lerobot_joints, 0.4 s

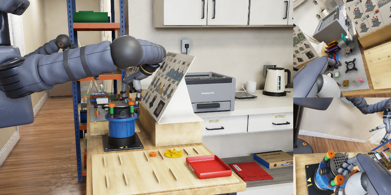R joints 107 41 -107 87 142 -75 -78, 499 -134 195, -2 3 -100, -41 91 4, 30, tips 15 24 125, 24 70 125, 6 69 125, -10 41 62, -22 39 57. L joints 66 71 -41 126 70 -91 47, 472 305 240, 0 0 -100, -100 0 0, 96, tips 15 12 123, 21 -106 124, 4 -106 125, -13 -107 122, -28 -104 102. Torso joints 635. Base. Camera -62 -1149 446, 52 83 -20, 85 -53 -1
{"right_j1.pos": 107.4, "right_j2.pos": 40.9, "right_j3.pos": -107.3, "right_j4.pos": 86.9, "right_j5.pos": 141.7, "right_j6.pos": -74.8, "right_j7.pos": -77.8, "right_grip.pos": 32, "right_thumb_x.pos": 15.3, "right_thumb_y.pos": 24.0, "right_thumb_z.pos": 124.7, "right_index_x.pos": 24.1, "right_index_y.pos": 69.6, "right_index_z.pos": 125.2, "right_middle_x.pos": 6.4, "right_middle_y.pos": 69.2, "right_middle_z.pos": 125.2, "right_ring_x.pos": -10.3, "right_ring_y.pos": 40.6, "right_ring_z.pos": 62.0, "right_little_x.pos": -21.6, "right_little_y.pos": 39.1, "right_little_z.pos": 57.2, "left_j1.pos": 65.7, "left_j2.pos": 71.0, "left_j3.pos": -41.1, "left_j4.pos": 125.8, "left_j5.pos": 70.2, "left_j6.pos": -91.0, "left_j7.pos": 46.6, "left_grip.pos": 100, "left_thumb_x.pos": 15.1, "left_thumb_y.pos": 12.0, "left_thumb_z.pos": 123.1, "left_index_x.pos": 21.1, "left_index_y.pos": -105.7, "left_index_z.pos": 124.2, "left_middle_x.pos": 4.0, "left_middle_y.pos": -106.2, "left_middle_z.pos": 125.3, "left_ring_x.pos": -12.5, "left_ring_y.pos": -106.9, "left_ring_z.pos": 121.5, "left_little_x.pos": -28.1, "left_little_y.pos": -104.4, "left_little_z.pos": 102.2, "t1.pos": 635.0, "forward.pos": 0.0, "left.pos": 0.0, "turn_left.pos": 0.0}

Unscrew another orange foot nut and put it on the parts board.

{"right_j1.pos": 122.4, "right_j2.pos": 50.0, "right_j3.pos": -122.4, "right_j4.pos": 108.4, "right_j5.pos": 125.5, "right_j6.pos": -41.6, "right_j7.pos": -28.3, "right_grip.pos": 32, "right_thumb_x.pos": 15.1, "right_thumb_y.pos": 23.9, "right_thumb_z.pos": 124.7, "right_index_x.pos": 24.1, "right_index_y.pos": 69.2, "right_index_z.pos": 125.2, "right_middle_x.pos": 6.4, "right_middle_y.pos": 69.1, "right_middle_z.pos": 125.2, "right_ring_x.pos": -10.3, "right_ring_y.pos": 40.6, "right_ring_z.pos": 65.3, "right_little_x.pos": -21.7, "right_little_y.pos": 39.9, "right_little_z.pos": 58.9, "left_j1.pos": 65.8, "left_j2.pos": 70.9, "left_j3.pos": -41.1, "left_j4.pos": 125.7, "left_j5.pos": 70.2, "left_j6.pos": -91.1, "left_j7.pos": 46.6, "left_grip.pos": 100, "left_thumb_x.pos": 15.1, "left_thumb_y.pos": 12.0, "left_thumb_z.pos": 123.1, "left_index_x.pos": 21.1, "left_index_y.pos": -105.7, "left_index_z.pos": 124.2, "left_middle_x.pos": 4.0, "left_middle_y.pos": -106.2, "left_middle_z.pos": 125.3, "left_ring_x.pos": -12.5, "left_ring_y.pos": -106.9, "left_ring_z.pos": 121.5, "left_little_x.pos": -28.1, "left_little_y.pos": -104.4, "left_little_z.pos": 102.2, "t1.pos": 634.2, "forward.pos": 0.0, "left.pos": 0.1, "turn_left.pos": 0.0}
